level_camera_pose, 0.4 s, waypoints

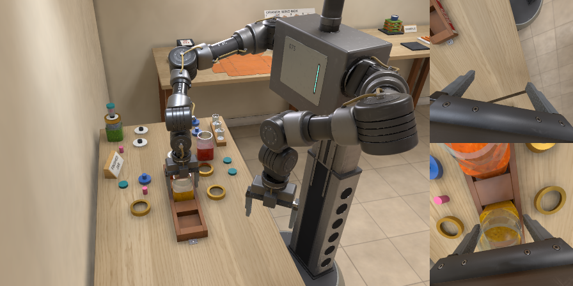R -106 897 1021, 0 100 0, 97 0 24, 90. L 162 740 715, 0 100 0, 93 0 -36, 110. Base. Camera 1832, 1 57 82, 100 -1 0
R474724505500600500597500524090 L540685429500600500593500464110 B500500500

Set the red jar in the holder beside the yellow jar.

R475704512500600500597500524090
